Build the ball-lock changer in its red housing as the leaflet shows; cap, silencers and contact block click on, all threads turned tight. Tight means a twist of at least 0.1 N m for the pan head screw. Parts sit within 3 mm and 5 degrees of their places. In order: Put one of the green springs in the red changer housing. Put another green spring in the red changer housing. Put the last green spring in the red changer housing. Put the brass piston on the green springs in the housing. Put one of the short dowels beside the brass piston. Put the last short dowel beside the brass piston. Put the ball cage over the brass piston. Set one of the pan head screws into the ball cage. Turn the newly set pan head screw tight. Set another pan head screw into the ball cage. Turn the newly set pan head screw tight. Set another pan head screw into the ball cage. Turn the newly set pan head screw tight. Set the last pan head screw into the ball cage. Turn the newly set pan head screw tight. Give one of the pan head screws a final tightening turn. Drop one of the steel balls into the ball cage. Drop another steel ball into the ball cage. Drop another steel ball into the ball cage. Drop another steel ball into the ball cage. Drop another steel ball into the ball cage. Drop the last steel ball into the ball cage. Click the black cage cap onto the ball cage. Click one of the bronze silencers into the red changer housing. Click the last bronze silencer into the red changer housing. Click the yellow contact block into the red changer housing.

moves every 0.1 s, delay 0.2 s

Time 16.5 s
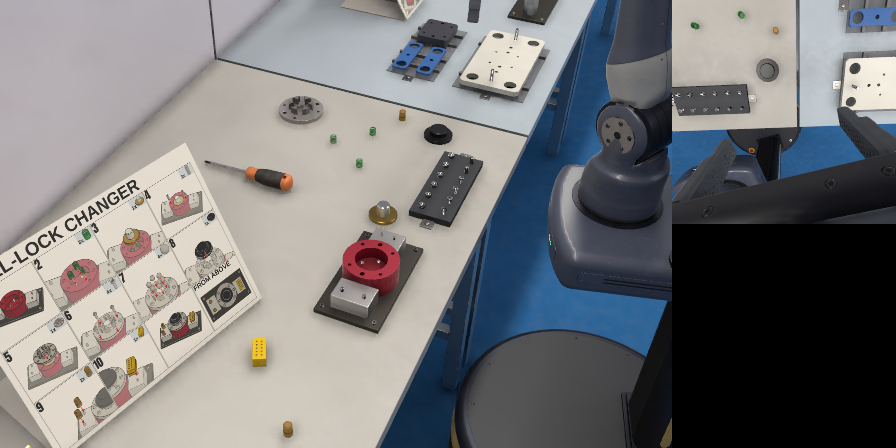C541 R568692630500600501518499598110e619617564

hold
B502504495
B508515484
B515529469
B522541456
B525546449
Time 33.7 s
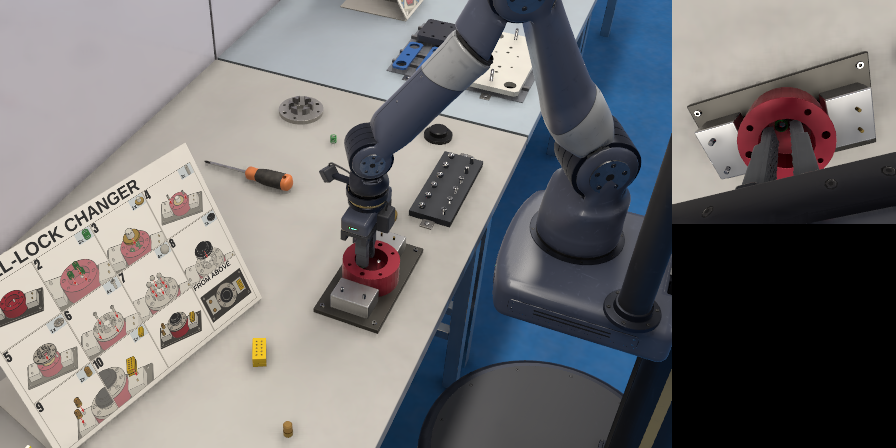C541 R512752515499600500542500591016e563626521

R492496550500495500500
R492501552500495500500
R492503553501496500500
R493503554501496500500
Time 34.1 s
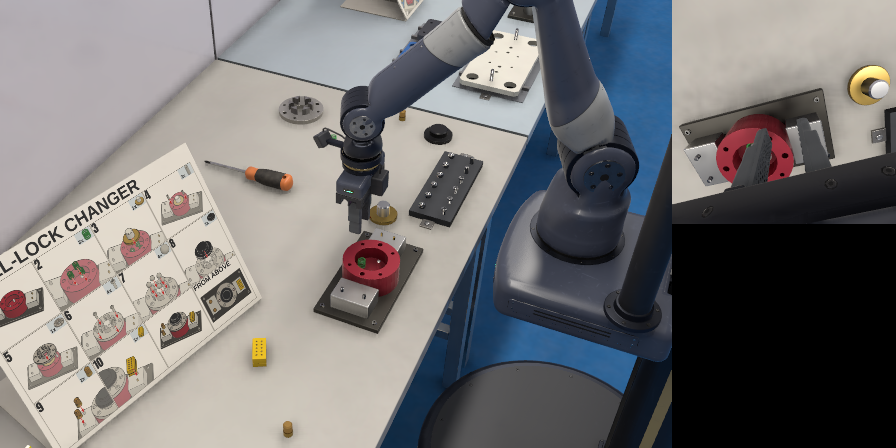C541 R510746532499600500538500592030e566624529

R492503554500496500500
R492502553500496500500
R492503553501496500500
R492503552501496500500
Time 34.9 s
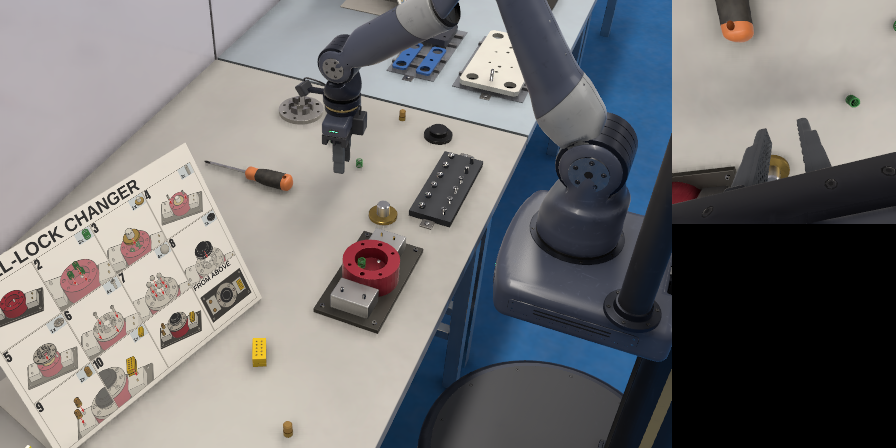C541 R503749579500600500527500596030e558633551

R492503552501496501500
R492505551501496501500
R493507548501496500500
R495511537
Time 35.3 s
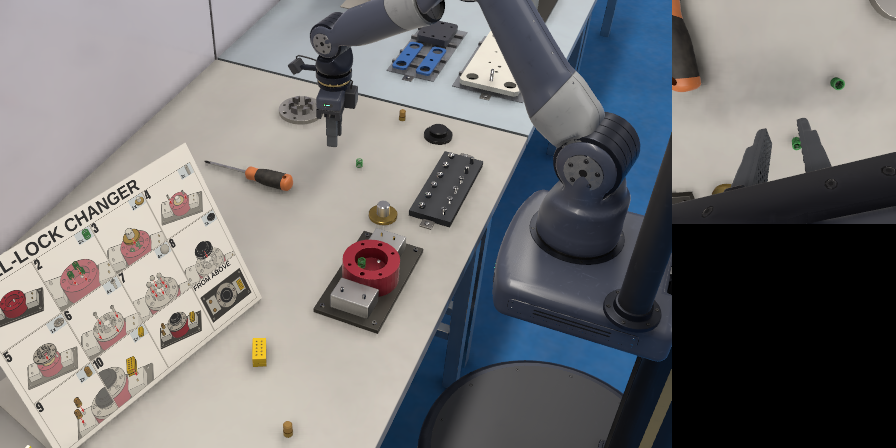C541 R499750602500600500521500598030e555641563

R497512522
R499508510
hold
hold
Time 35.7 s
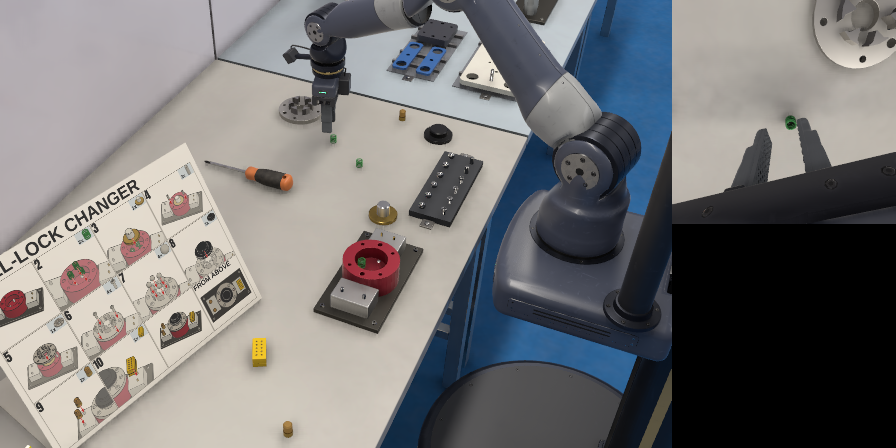C541 R497755618500600500517500599030e551650573

hold
hold
hold
R501499499
R501499498
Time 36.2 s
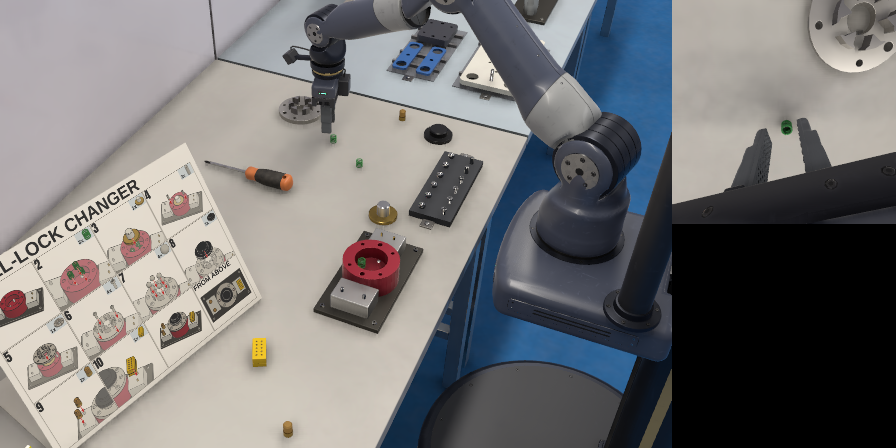C541 R496755619500600501517499599030e551651573

hold
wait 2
R504507500
R506516500
R505520500
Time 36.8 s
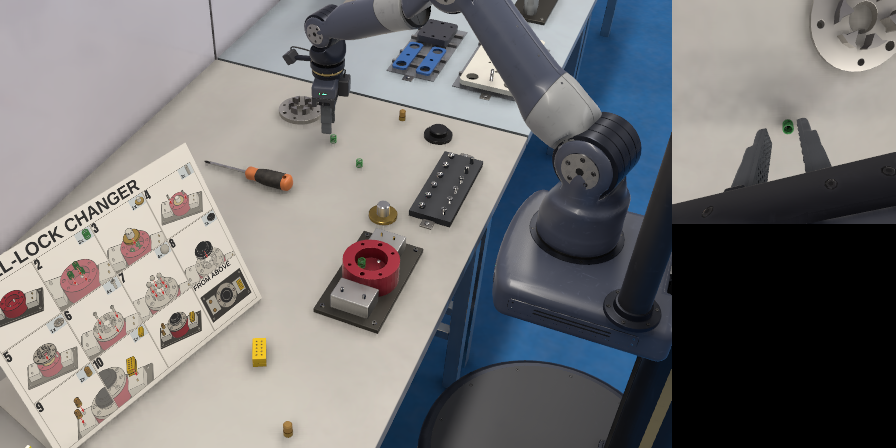C541 R496755618500600501517499599030e551651573

R502518500
R501511500
hold
hold
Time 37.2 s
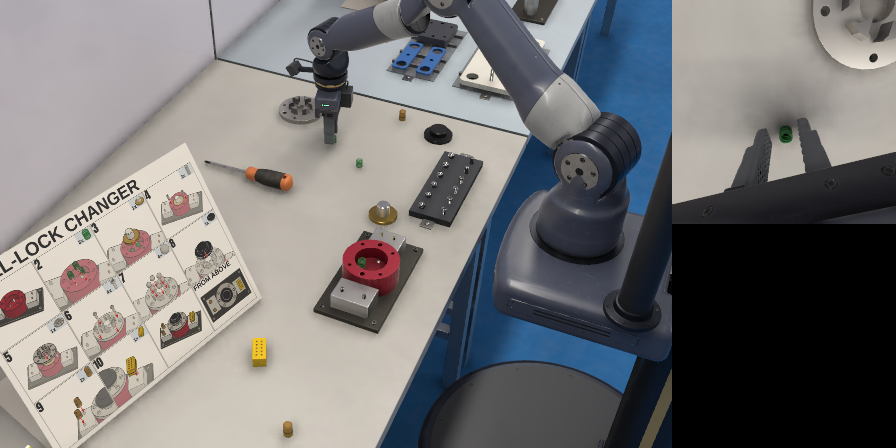C541 R498763619500600501517499598030e550654575

R501499499500500501480
hold
hold
hold
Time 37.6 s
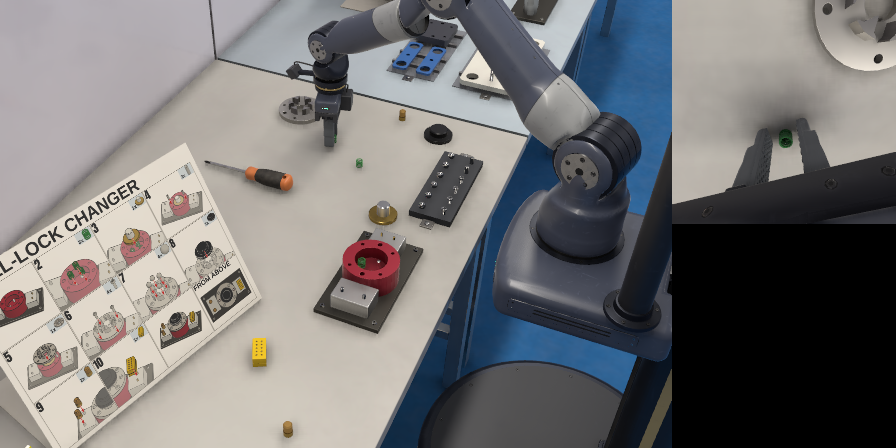C541 R498764619500600501517499599024e550654575

hold
hold
R501482500500500500497
R501467497
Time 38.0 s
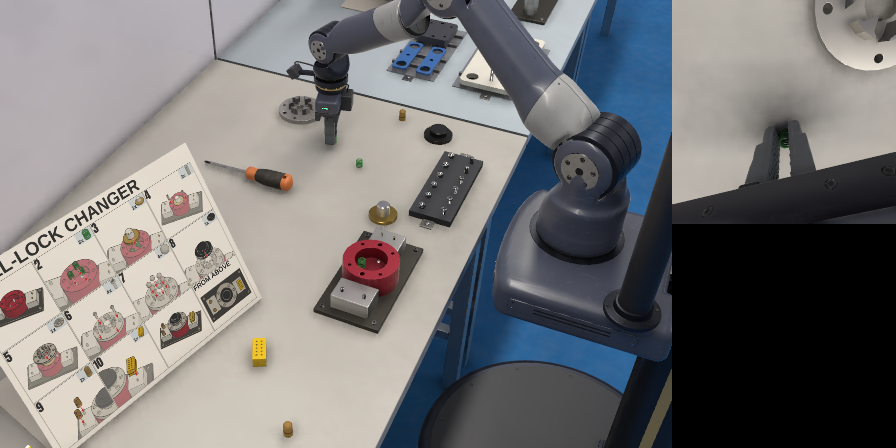C541 R498764619499600501517499599013e550654575

R504465484500500500500
R507474468500499500500
R509483460500493500500
R509491458500486500500
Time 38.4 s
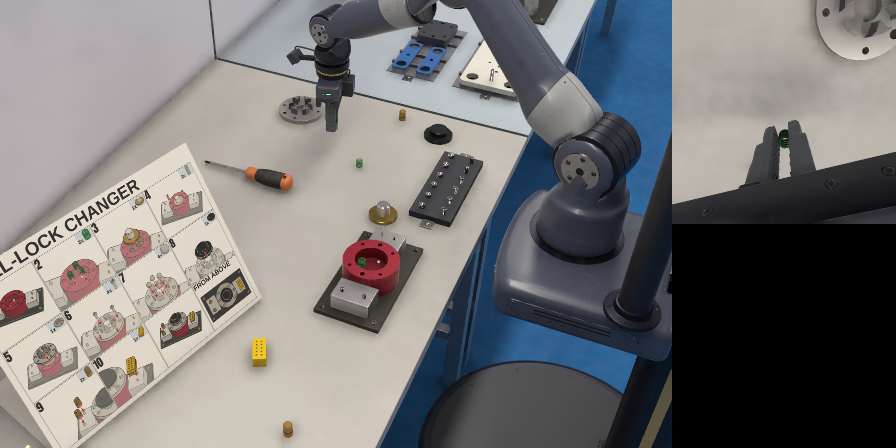C541 R499753614499600501517499599012e553648571

R510495454499485499500
R511496448499487499500
R511497447500489500500
R511497447500489500500
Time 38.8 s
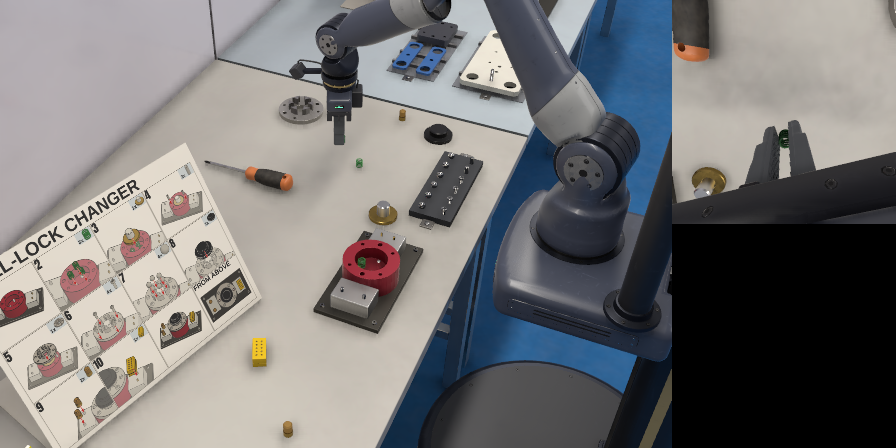C541 R502749595500600501499499600012e557638560

R511497447499488500500
R511497447499488500500
R511497447500488500500
R511496447500489500500
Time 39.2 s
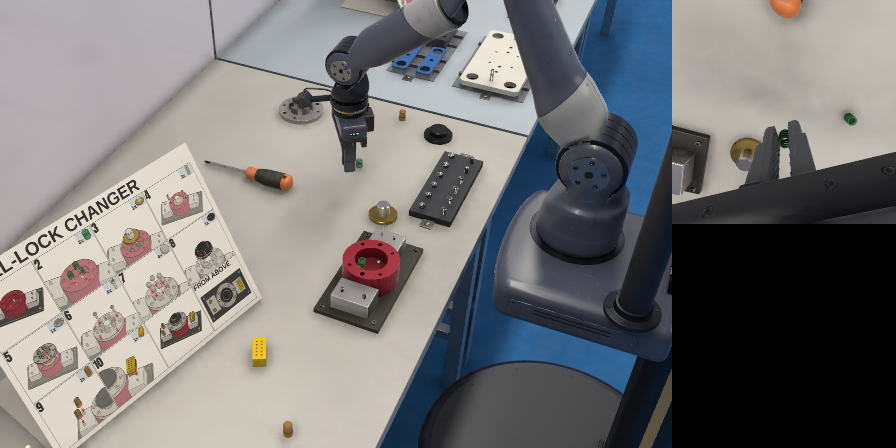C541 R507748571499600501481499598012e561630548

R512496447499489500500
R511497448499488500500
R511497447499488500500
R511497448499488500500
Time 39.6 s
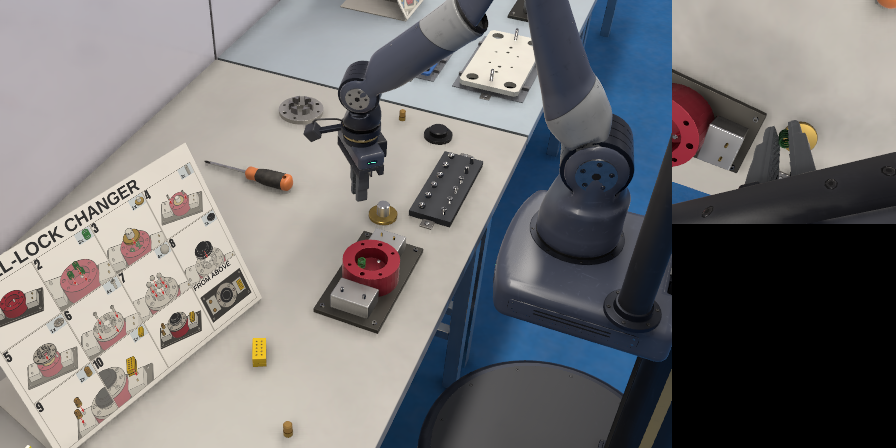C541 R511747548499600501465499593012e566625537

R510499452499486500500
R509501457499486500500
R507507462500491500500
R506512468
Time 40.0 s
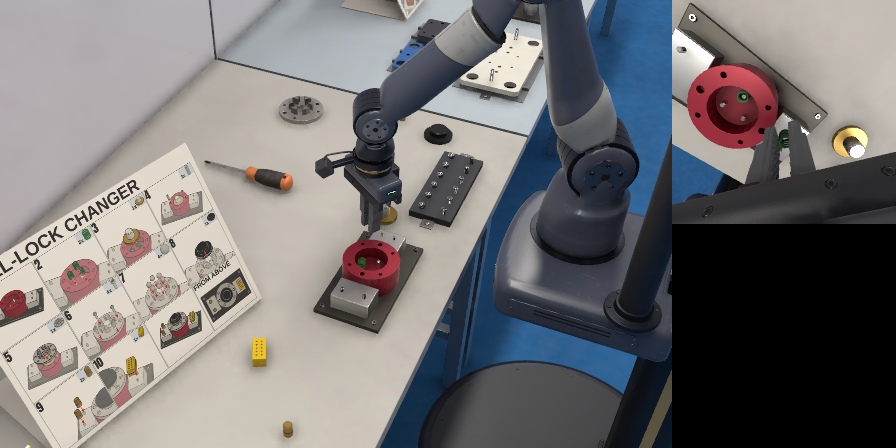C541 R516746526499600501447499585012e569623527

R504510482
R502506494
hold
R501500501499500500500
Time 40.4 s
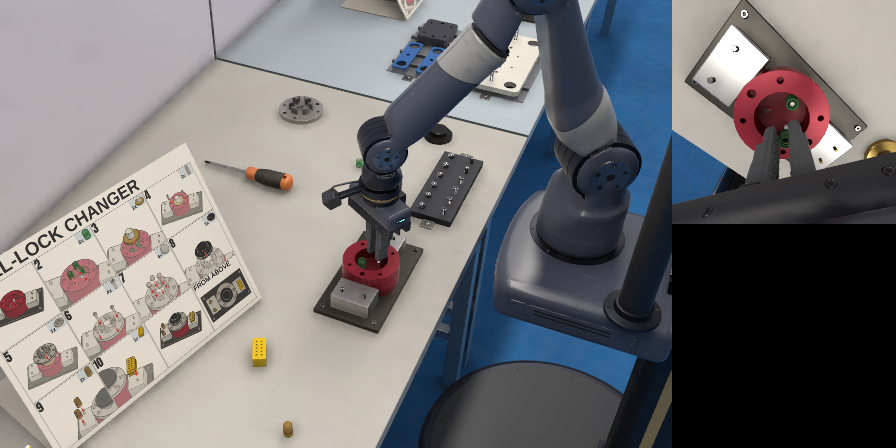C541 R518750515499600501442499582012e568624521

hold
hold
hold
hold
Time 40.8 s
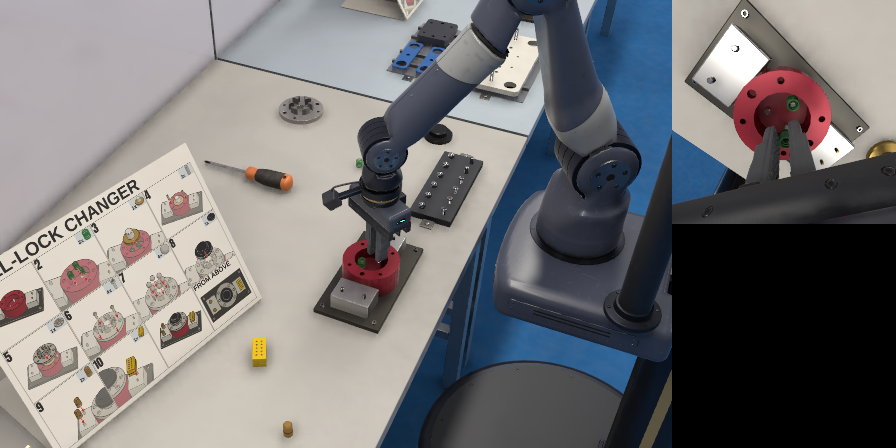C541 R518751515499600500442499582012e567624521

R500500501
R500500502
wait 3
R501500500
R501501500
R501503501
R501504501
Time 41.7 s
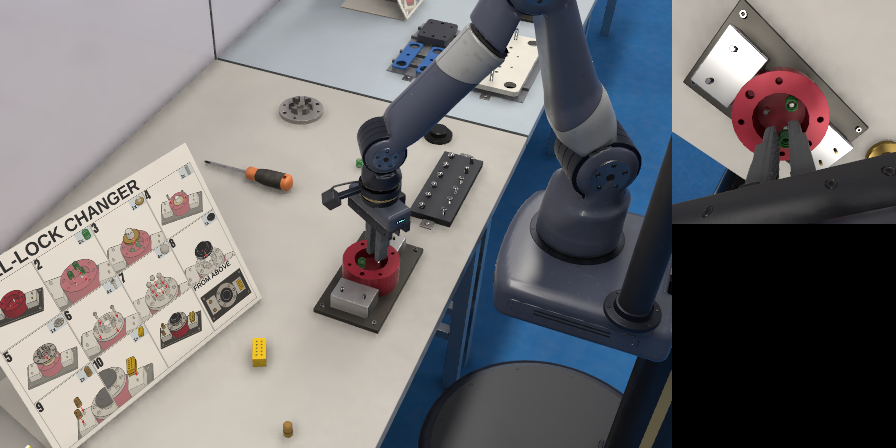C541 R517751515499600500442499582012e567624521

R501504501
R500504500
R500505500
R501505501
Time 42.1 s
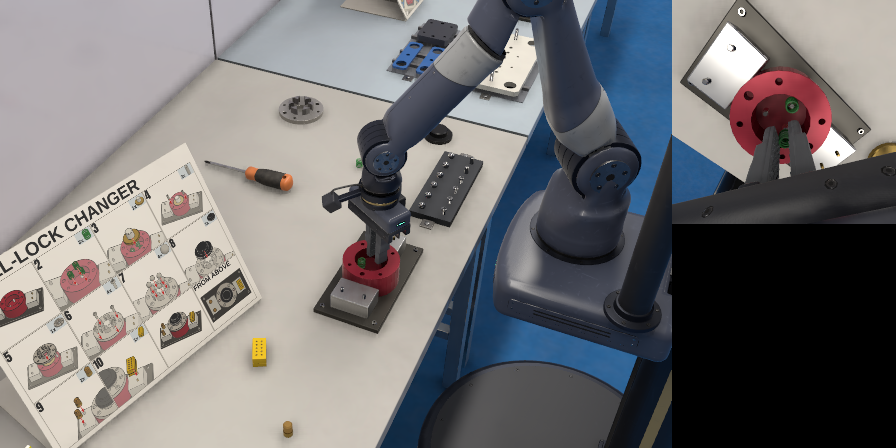C541 R518753515499600500442499582012e566625521

R501504501
R501504501
R501504500
R501505500
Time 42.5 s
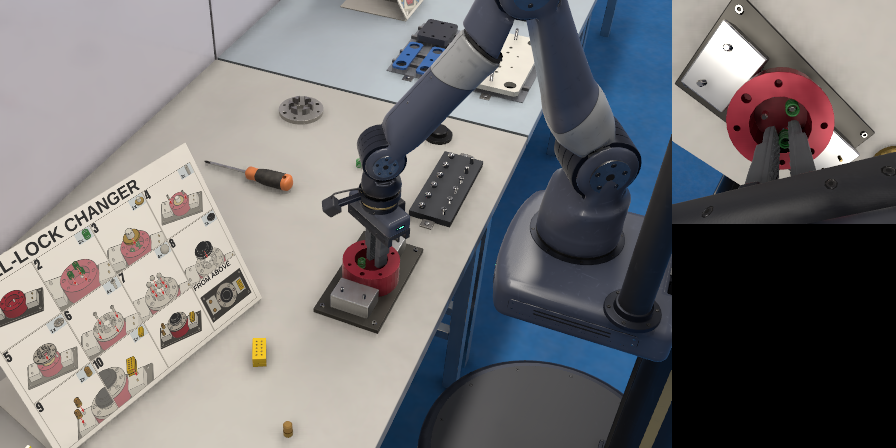C541 R518755515499600500442499582012e564626521

hold
R500501501
hold
hold
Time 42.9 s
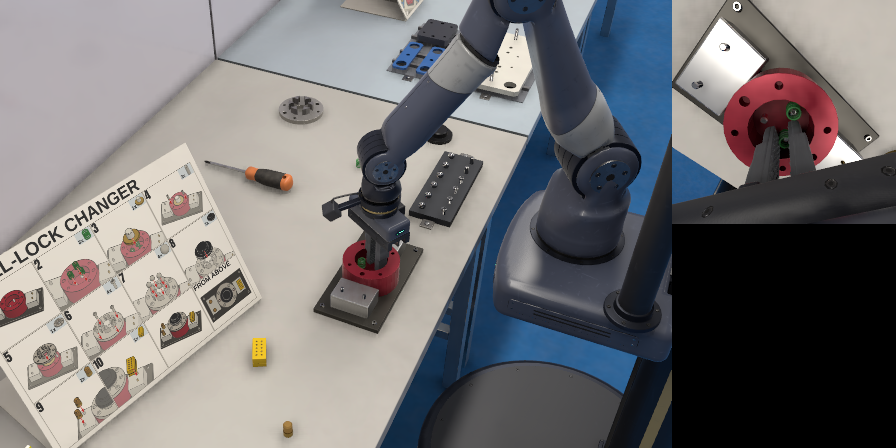C541 R518757515499600500442499582012e562627521

hold
R501499500500500500504
hold
hold
R501500501
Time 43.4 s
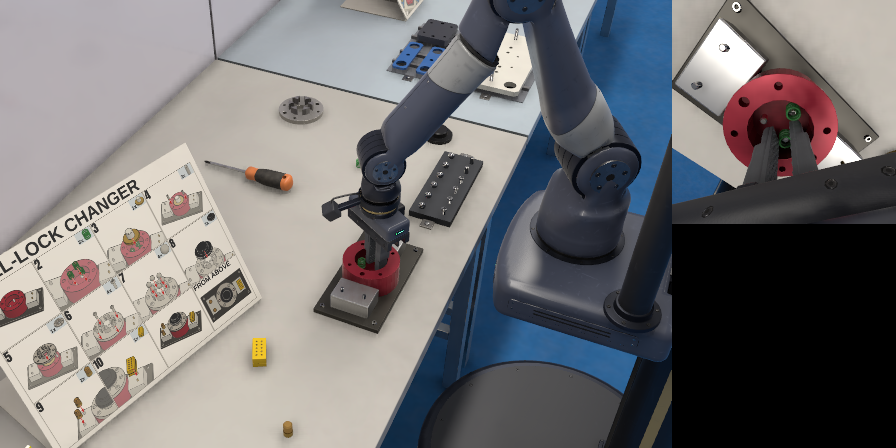C541 R517757515499600500442499582016e562627521

R501494501
R501483501
R500476509
R498477525
R498483533500504500514
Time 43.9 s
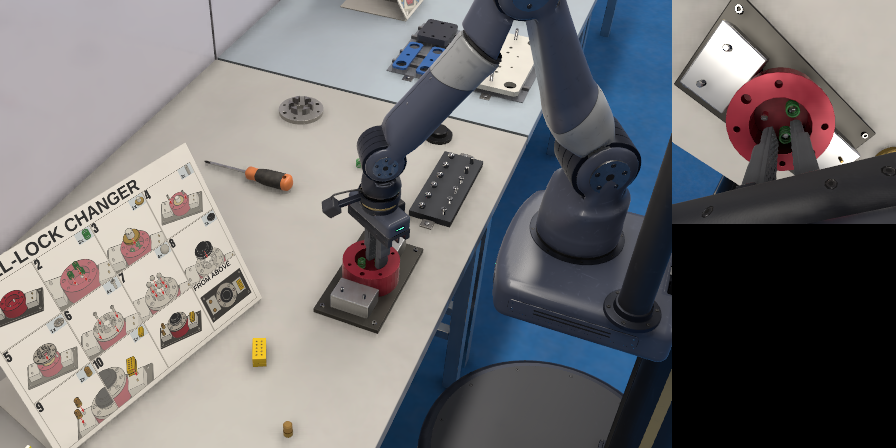C541 R517754515499600500442499582016e565625521

R498492529500512500500
R498498528500517500500
R497501534500518500500
R496502541500518500500
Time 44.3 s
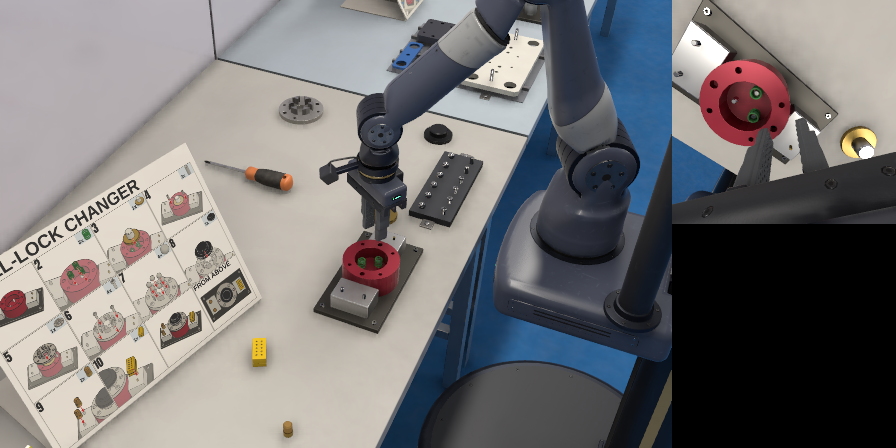C541 R517746526499600500449500586031e570622526

R496503547500518500500
R496503549501518500500
R496503550501518500500
R496503549501518500500
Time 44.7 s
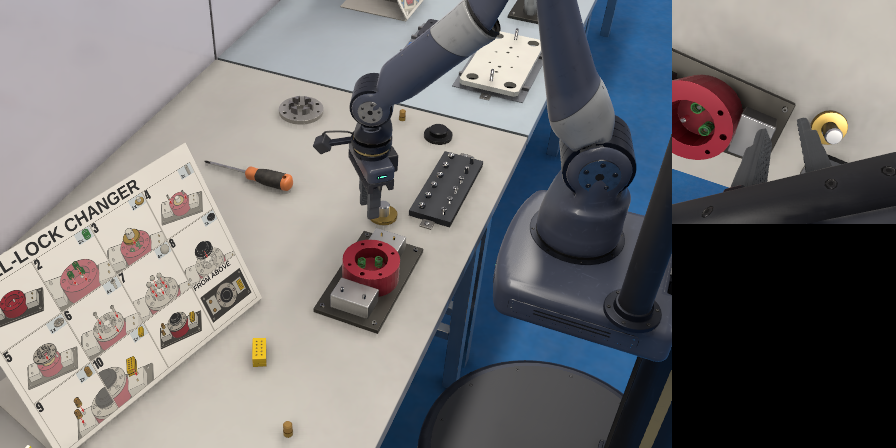C541 R515747543499600500474500597031e568624534

R496503549501518500500
R496503550500518500500
R496503550500518500500
R497503544501518500500
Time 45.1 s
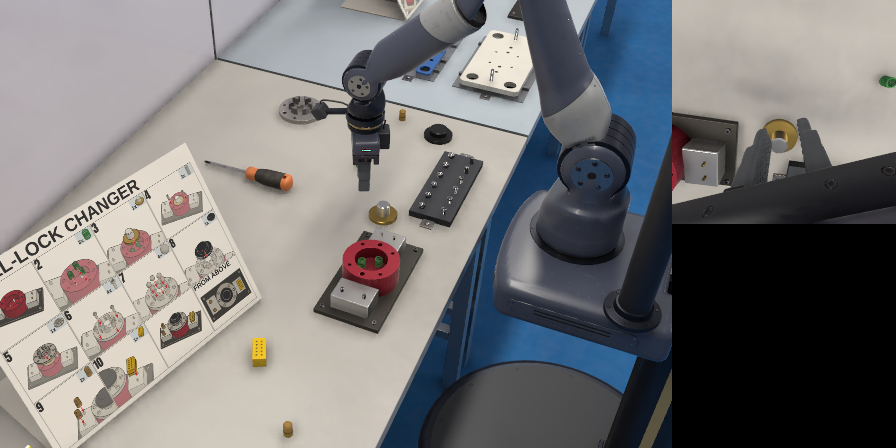C541 R513749565499600500502500600031e565627544

R498503536501518500500
R497504532501516500500
R497505532501513500500
R498509529500509500500
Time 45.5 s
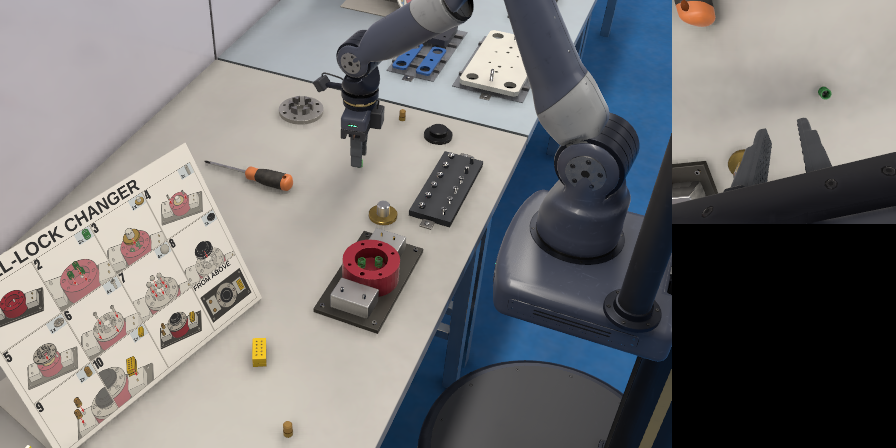C541 R511750584500600500529500596031e562631554

R499512522
R499511514
hold
hold
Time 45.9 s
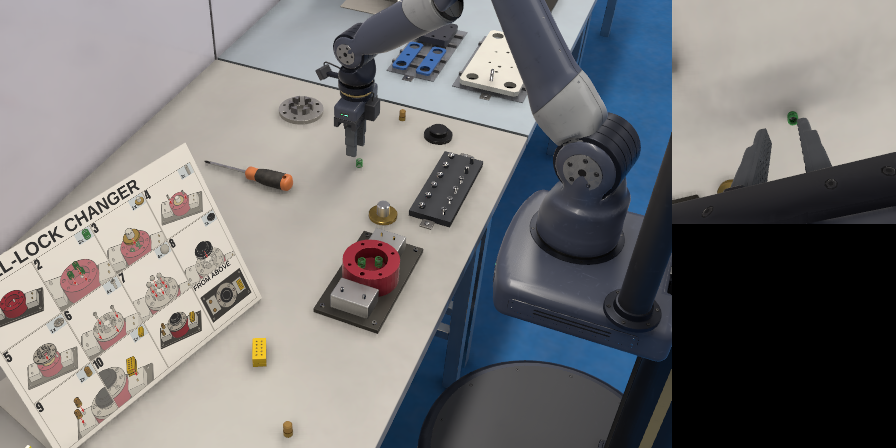C541 R510754596500600500542500591031e559636561

hold
hold
hold
R501499499
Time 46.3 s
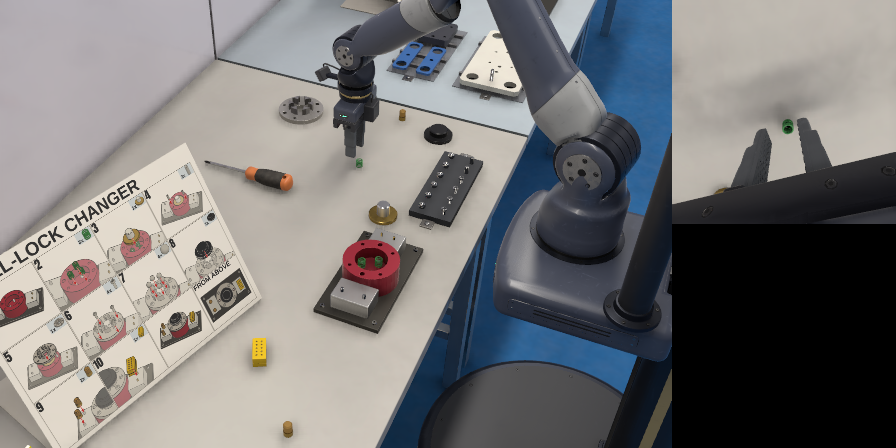C541 R510756598500600500542500591031e558638562

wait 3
R503508500
R505517500
R504520500
R502517500
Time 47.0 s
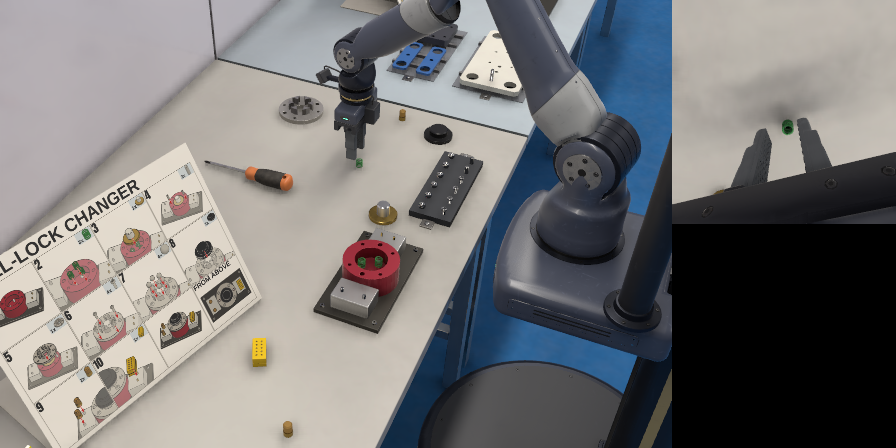C541 R511758598500600500542500591031e558638563

R501510500
R501503499
R501500499
R501499500501500500479
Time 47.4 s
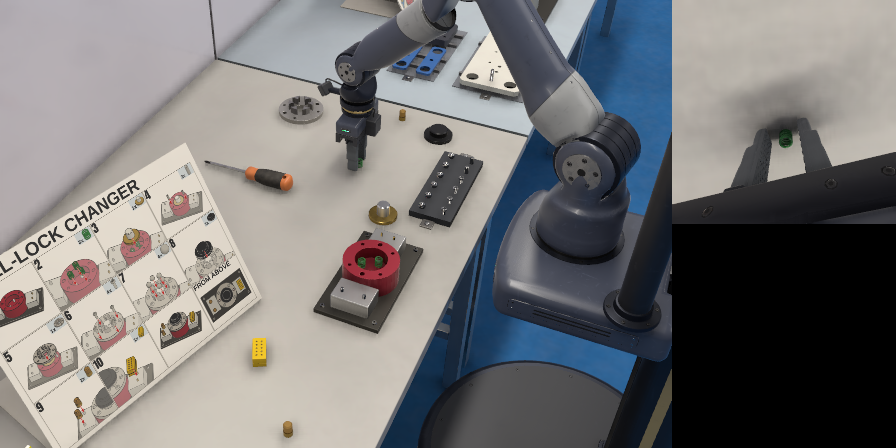C541 R511764598500600500542500591031e555641565

R501499500
hold
hold
hold
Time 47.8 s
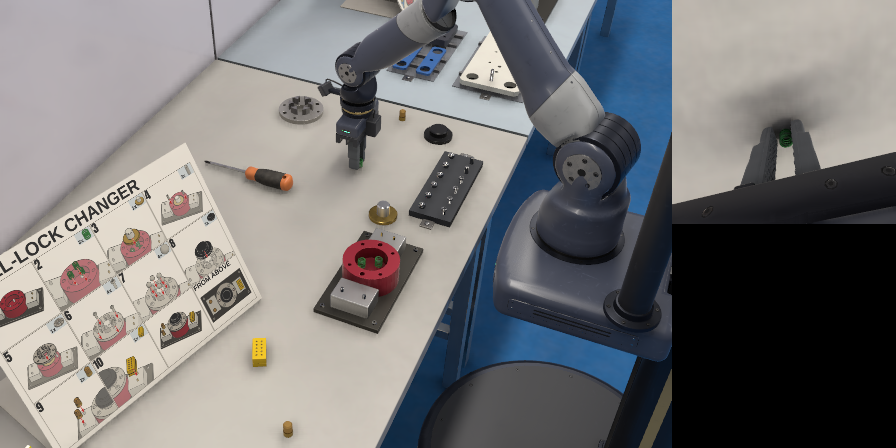C541 R511764598500600501542499591014e555641565

hold
R501483500
R501468498
R502466485
R502474471499502500500
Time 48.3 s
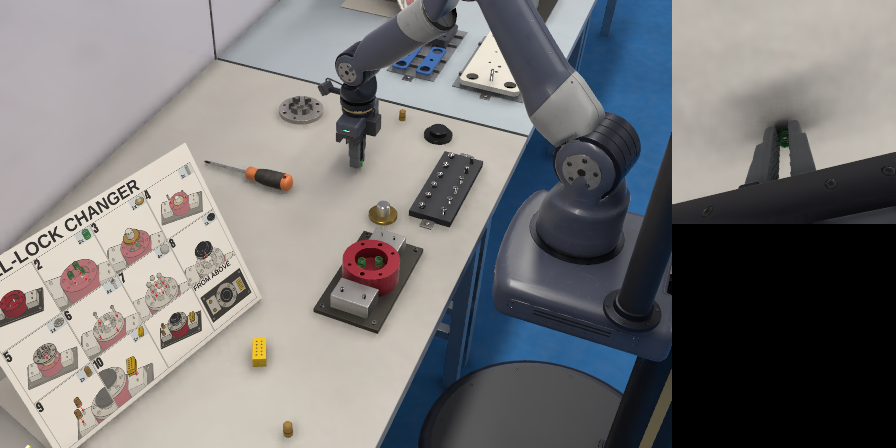C541 R511762598500600501542499591013e556640564

R502483469500507500500
R502491473500513500500
R502496469499517500500
R503497462499518500500
